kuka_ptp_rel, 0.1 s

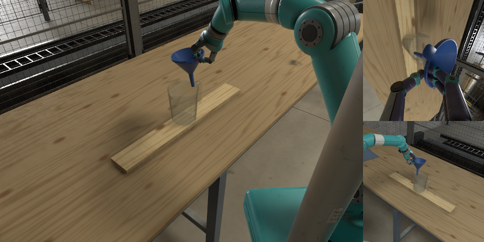R joints -29 29 73 -11 53 -33, 543 282 314, 46 30 -84, 55 64 53, 0, tips 0 -4 121, 10 8 122, -10 8 123. Torso joints 522. Camera -286 363 709, 79 -1 -61, -4 -100 -2

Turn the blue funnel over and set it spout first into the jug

PTP_REL {A1 0.47, A2 1.16, A3 -0.65, A4 2.83, A5 -1.57, A6 0.07}
